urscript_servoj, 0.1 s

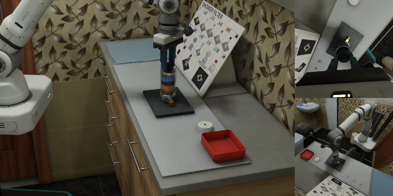R joints 0 32 81 0 68 35, 656 1 1023, -1 0 -100, -57 -82 0, 34. Torso joints 459. Base. Camera 705 -1374 1604, -8 88 -46, 100 9 0
servoj([-0.0001, 0.5513, 1.4071, 0.0032, 1.1901, 0.6084])
rq_move(176)
set_torso([0.459])
set_base([0.000, 0.000, 0.0000])

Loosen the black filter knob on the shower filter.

servoj([0.0040, 0.5539, 1.4005, 0.0065, 1.1841, 0.0982])
rq_move(200)
set_base([0.000, 0.000, -0.0001])
